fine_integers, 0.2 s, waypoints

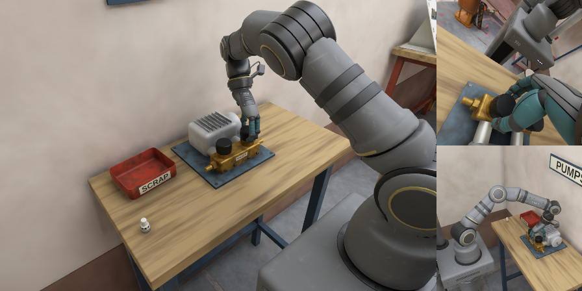R 468 -71 909, 14 -5 -99, -93 35 -15, 45, tips 13 10 105, 17 68 105, 3 68 105. Base. Camera 16 385 1325, 64 -50 -59, -62 -78 -1
46783,-7122,90879,-17368,25081,-1824,4459,1280,1050,10459,1729,6787,10527,299,6751,10541,0,0,0

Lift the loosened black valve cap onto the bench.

46772,-7161,90871,-17601,24897,-1814,4339,1288,1204,10460,1728,6631,10528,301,6555,10540,-3,-2,-1
